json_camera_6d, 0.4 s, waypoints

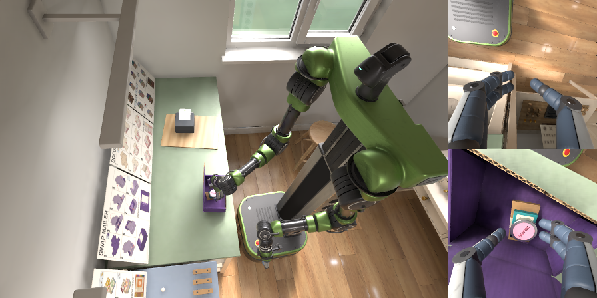R -56 241 1430, -16 55 82, 53 75 -40, 54, tips 0 -36 145, 12 35 147, -12 35 146. L 200 568 1332, -1 59 81, 20 79 -57, 26, tips 0 22 145, 12 -21 147, -12 -21 146. Base. Camera 1387, 6 -52 -85
{"right": {"position": [-0.056, 0.241, 1.430], "rotation": [0.833, -0.373, 0.409, 0.530, 0.749, -0.397], "gripper": 0.054, "thumb": [0.000, -0.036, 0.145], "index": [0.012, 0.035, 0.147], "middle": [-0.012, 0.035, 0.146]}, "left": {"position": [0.200, 0.568, 1.332], "rotation": [0.980, -0.159, 0.123, 0.201, 0.794, -0.574], "gripper": 0.026, "thumb": [0.000, 0.022, 0.145], "index": [0.012, -0.021, 0.147], "middle": [-0.012, -0.021, 0.146]}, "base": [0.000, 0.000, 0.000]}

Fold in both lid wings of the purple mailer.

{"right": {"position": [-0.051, 0.197, 1.359], "rotation": [0.833, -0.373, 0.409, 0.530, 0.749, -0.397], "gripper": 0.055, "thumb": [0.000, -0.036, 0.145], "index": [0.012, 0.035, 0.147], "middle": [-0.012, 0.036, 0.146]}, "left": {"position": [0.200, 0.568, 1.332], "rotation": [0.980, -0.159, 0.123, 0.201, 0.793, -0.575], "gripper": 0.026, "thumb": [0.000, 0.022, 0.145], "index": [0.012, -0.022, 0.147], "middle": [-0.012, -0.022, 0.147]}, "base": [0.000, 0.000, 0.000]}
